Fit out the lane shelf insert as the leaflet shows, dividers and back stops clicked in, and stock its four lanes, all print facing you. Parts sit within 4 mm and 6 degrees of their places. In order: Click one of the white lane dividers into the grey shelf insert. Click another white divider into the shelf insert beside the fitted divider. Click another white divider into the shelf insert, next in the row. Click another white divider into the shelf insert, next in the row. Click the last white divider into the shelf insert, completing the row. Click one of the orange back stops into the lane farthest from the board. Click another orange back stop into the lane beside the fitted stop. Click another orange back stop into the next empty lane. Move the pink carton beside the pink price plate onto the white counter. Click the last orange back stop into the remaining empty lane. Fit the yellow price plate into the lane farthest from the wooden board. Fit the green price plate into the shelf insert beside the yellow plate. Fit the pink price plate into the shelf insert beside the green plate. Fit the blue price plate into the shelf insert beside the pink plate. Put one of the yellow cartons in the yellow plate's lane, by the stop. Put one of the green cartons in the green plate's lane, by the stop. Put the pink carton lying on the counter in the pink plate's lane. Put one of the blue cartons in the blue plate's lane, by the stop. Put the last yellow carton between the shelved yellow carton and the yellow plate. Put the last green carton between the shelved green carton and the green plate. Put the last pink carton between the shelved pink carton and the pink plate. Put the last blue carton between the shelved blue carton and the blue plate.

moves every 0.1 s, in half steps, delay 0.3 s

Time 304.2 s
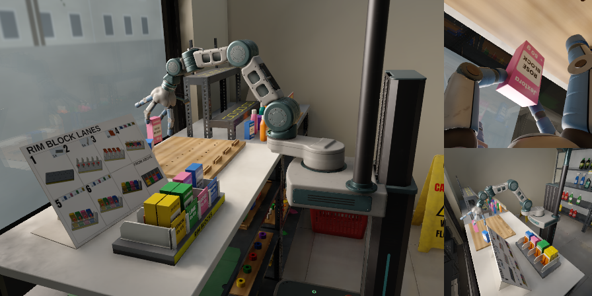C518 R423584618452586516451489413053t500465657i599500655m500537657r393500652e519515578

R557474403498496498500
R556474401498496498500r505500502
R552476400498496498500
R548478400496496500500
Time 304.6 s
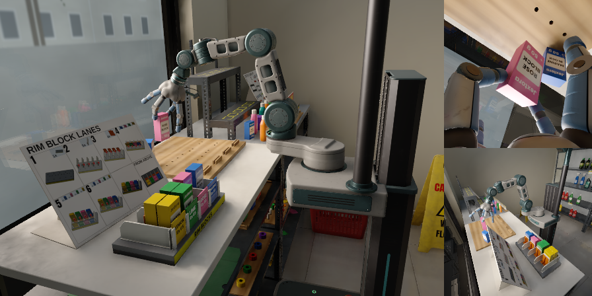C518 R435576599451586515454488412053t500465657i598500656m500537657r397500653e535507567

R546482398
R546484396498496498500e552504481
R542486393498494498500
R540486395
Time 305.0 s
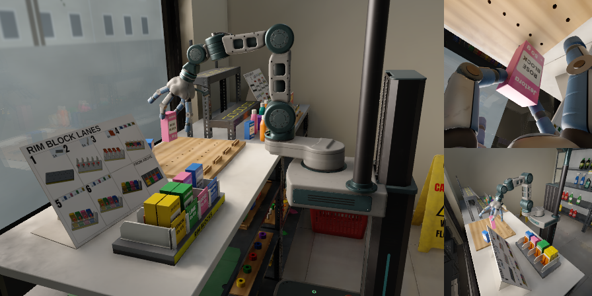C518 R446571578450586512456487411053t500465657i597500656m500537657r402500655e549505559

R540488393498496500500
R538488391498496500500
R538490391498496498500
R536490393498496498500
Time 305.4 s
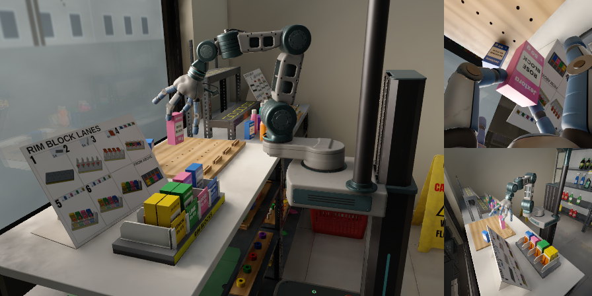C518 R454568558449586510459486410053t500465657i597500656m500537657r402500655e560506555

R536490391498496500500
R536490391498496500500
R536492391500496500500
R536492391500496500500
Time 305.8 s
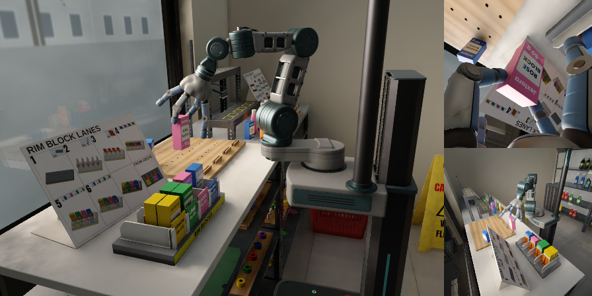C518 R463565533449586507461485409053t500465657i597500656m500537657r402500655e563509552

R536496391
R536500393498496500500
R534512397
R531526404
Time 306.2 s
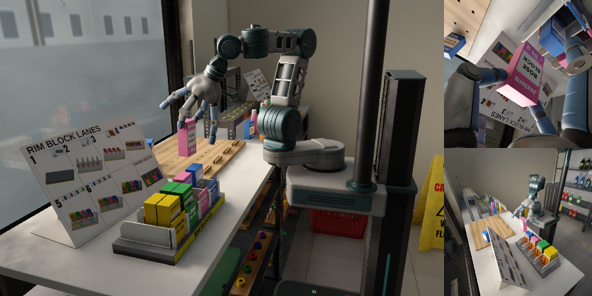C518 R471563510448585505464483408053t500465657i597500656m500537657r402500655e560509546

R525542424500498500500
R517552447
R508552475
R503542492
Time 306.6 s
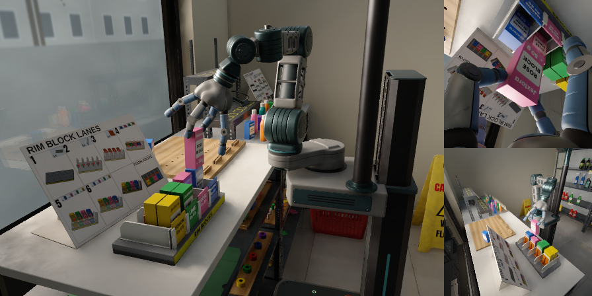C518 R478565490448585503465483408053t500465657i597500656m500537657r402500655e556507536

R502522500
R502506502
hold
hold
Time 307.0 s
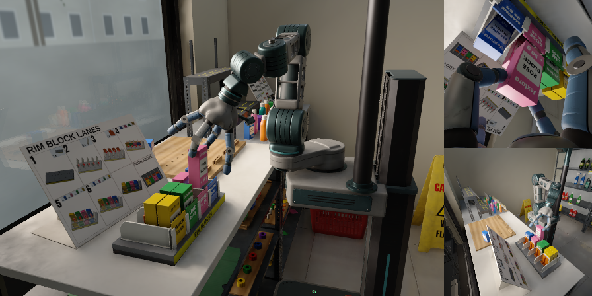C518 R481575480448585504466483407053t500465657i597500656m500537657r402500655e554506531

R491504505
R483512508
R483524508
R487536505
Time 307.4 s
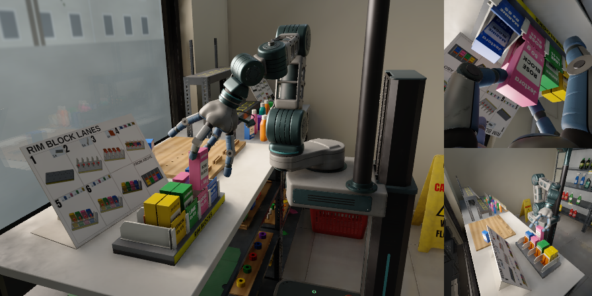C518 R481577480448585503466483407053t500465657i597500656m500537657r402500655e554506532

R494550501
R498556500500498500500
R502556500
R502550502
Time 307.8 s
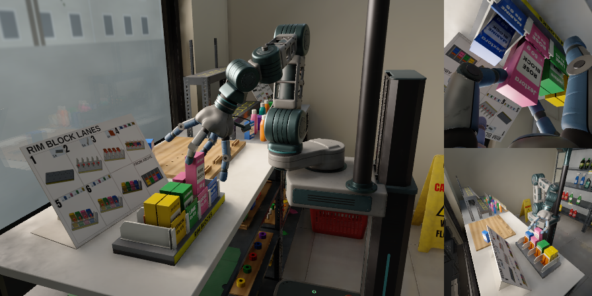C518 R478582482448585503466483407053t500465657i597500656m500537657r402500655e553506531

R502536502
R500522500
R500510500
hold
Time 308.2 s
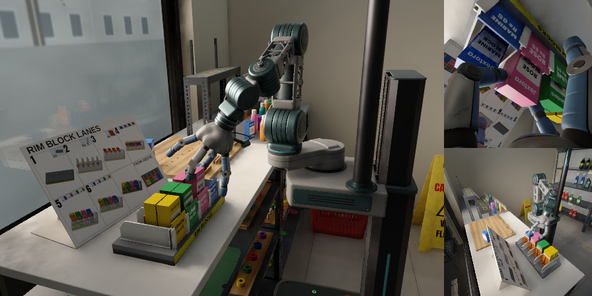C518 R478594482448585503467483407053t500465657i597500656m500537657r402500655e551505527

hold
hold
Rt500506499m500490497
Rt500501500m500501500
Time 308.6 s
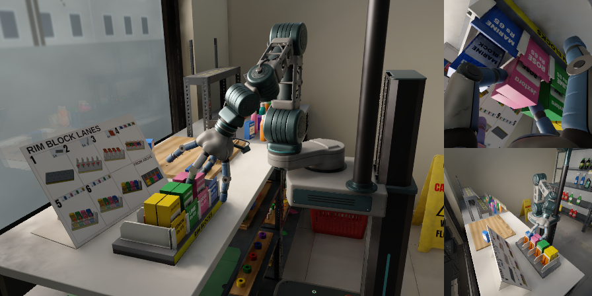C518 R478597482448585503467483407053t500465657i597500656m500537657r402500655e550505526

Rt500498500m500502500
Rt500496500m500504500
hold
hold
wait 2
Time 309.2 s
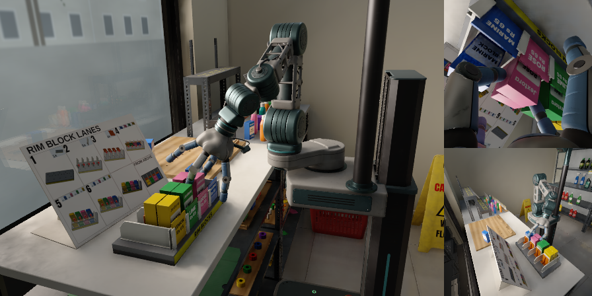C518 R478597482448585503467483407058t500462657i597500656m500540657r402500655e550505526

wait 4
R500492500
R500476500
R500458502
R499444506
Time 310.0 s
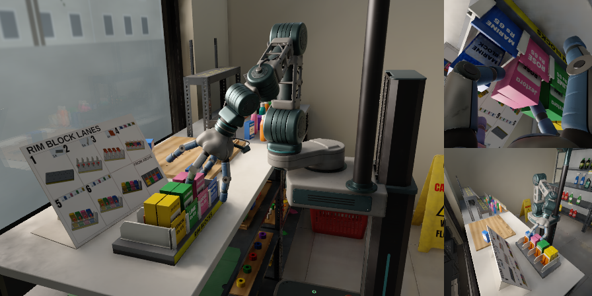C518 R478597482448585503467483407062t500460657i597500656m500542657r402500655e550505526

R492438521t500499500i511500494m500499500r489500494
R480442544i515500491r482500490
R469450569t500499500i515500491
R464460587t500499500i513500491m500501500r486500490
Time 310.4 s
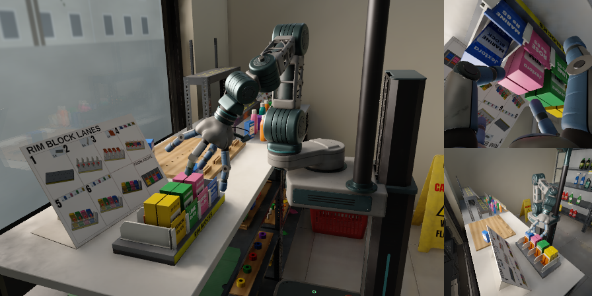C518 R478587483448585502467483407062t500460657i598500656m500542657r402500655e552506530

R461468595i510500493m500501500r491500493
R459476599i509500493
R457482598i507500495r496500496
R457484598r497500497
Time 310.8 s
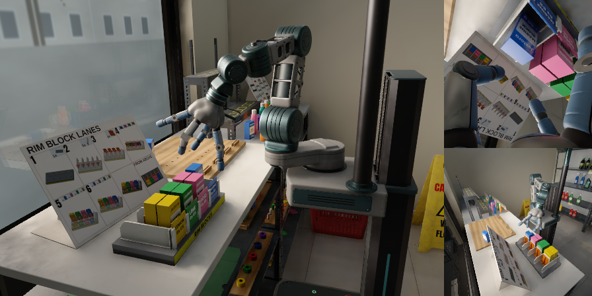C518 R471577498448585503467483407063t500459657i616500645m500541657r382500644e555507540

R456484600i502500498
R456486600
R455488598500498498500
R453490598503492492500
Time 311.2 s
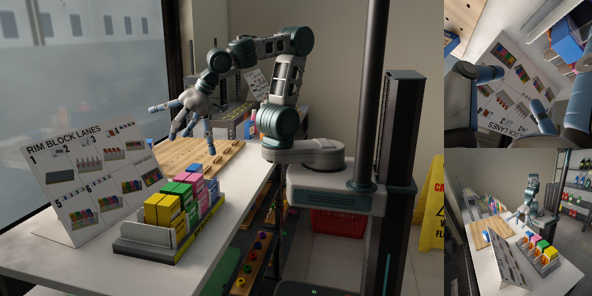C518 R462573519448586503467483407064t500459657i624500639m500542657r377500639e558507547

R449494598503488488500
R447500595503484484500
R443504593506480482500
R439510591506480480500
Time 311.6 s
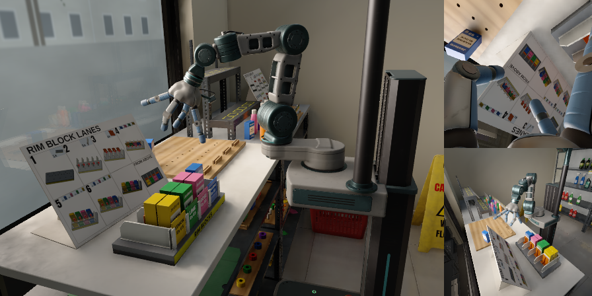C518 R453571537451587502469485406064t500459657i624500638m500542657r376500638e555506551

R437516589506480480500
R436522586506480480500
R434530584506480480500
R432538580506482482500
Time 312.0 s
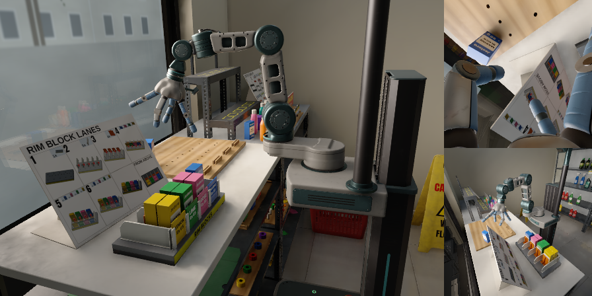C518 R442572557463593500481492402064t500459657i624500638m500542657r376500638e538506555

R441548569505484486500
R455556552503488492500
R469554533502494496500
R484544517
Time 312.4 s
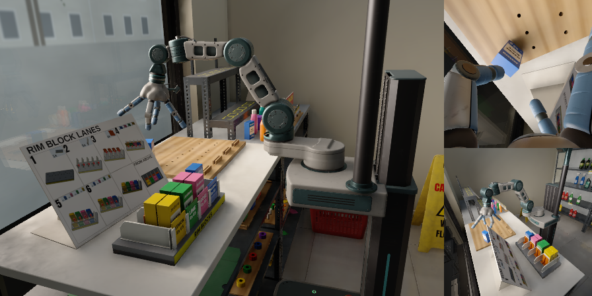C518 R427580577480598499497499400064t500459657i624500638m500542657r376500638e514515564

R494528501
hold
hold
R500500500
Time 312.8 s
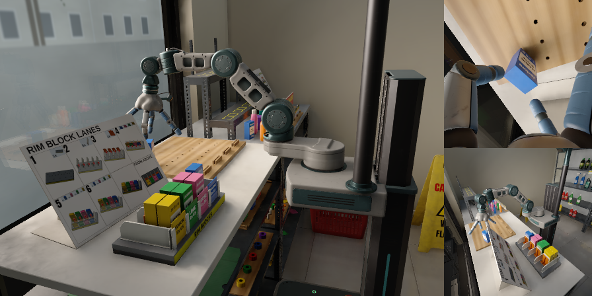C518 R422590583484599499501500400064t500459657i624500638m500542657r376500638e503524568

hold
R500502500t500496500m500504500
R500514500500498500500
R500530498500496500500
R502536500
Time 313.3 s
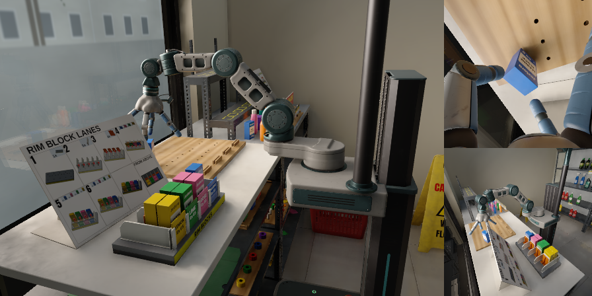C518 R421591583483598500501500400065t500458658i624500638m500542657r376500638e503523568

R502534500
R500520498
hold
hold
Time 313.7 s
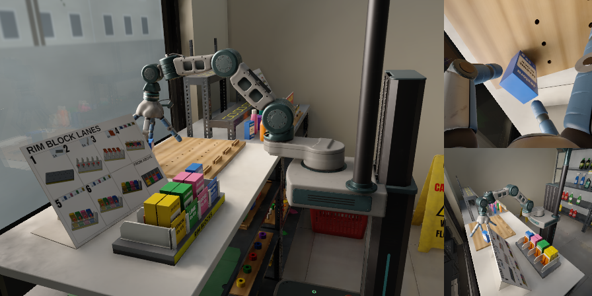C518 R422597583483598500502500400072t500455658i624500638m500546657r376500638e503524568

hold
hold
Rt500510500m500489500
Rt500508498i499500501m500489497r501500501
Rt500504500i500500499m500497500r500500499
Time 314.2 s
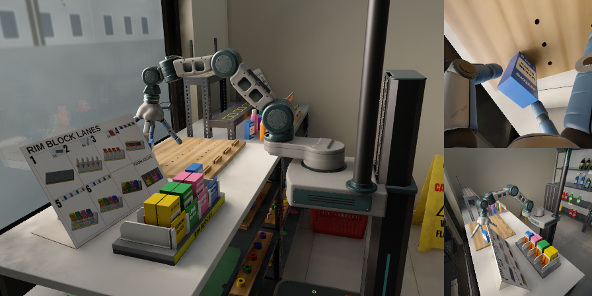C518 R421599583483598500502500400072t500455658i624500638m500546657r376500638e503524568

Rt500501500i500500499m500498500r500500499
Rt500513496i497500503m500481494r503500503
Rt500524490i496500504m500465484r504500504
Rt500527488i493500505m500460479r507500505
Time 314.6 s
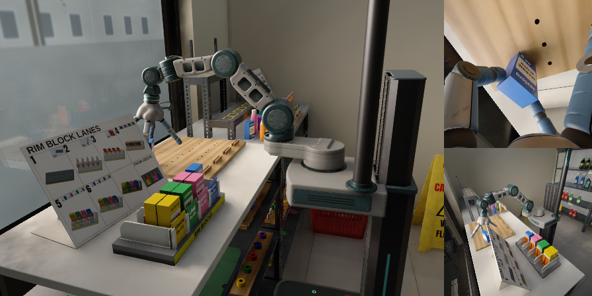C518 R421599583483598500502500400057t500462657i623500639m500538656r377500639e503524568

Rt500523490i493500505m500464481r507500505
Rt500522491i493500505m500465482r507500505
Rt500521492i493500505m500466484r507500505
Ri493500505m500467484r507500505
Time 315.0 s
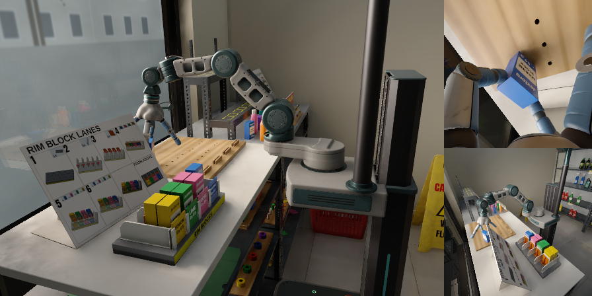C518 R421599583483598500502500400051t500465656i618500643m500536656r382500643e503524568

Rt500520492i493500505r507500505
Ri493500504m500467485r507500504
R500498500i493500504m500468485r507500504
R502484500t500519493i492500504r508500504
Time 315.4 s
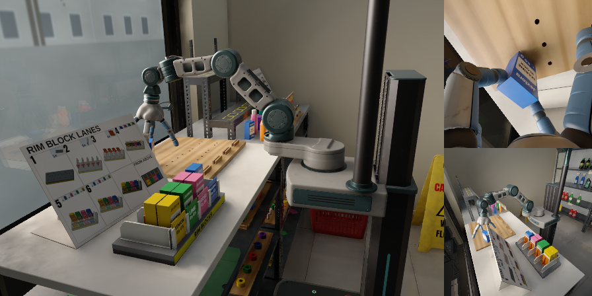C518 R421599583483598500502500400052t500465656i610500649m500536656r390500649e503524568

R504468498
R515448485500502500500i495500503r505500503
R531432471498504500500
R550428455498508500500
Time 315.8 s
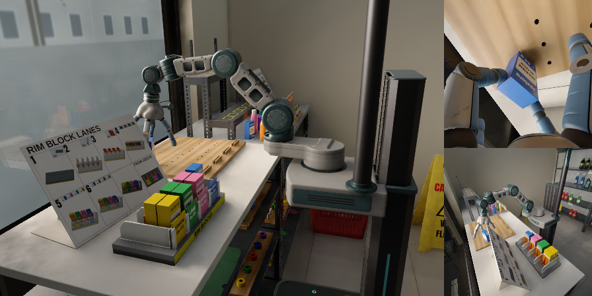C518 R422598583483598500502500400052t500465656i603500653m500536656r398500653e503524568

R561432445498512500500
R568440438498512500500
R569446432496514500500
R569452430496516498500
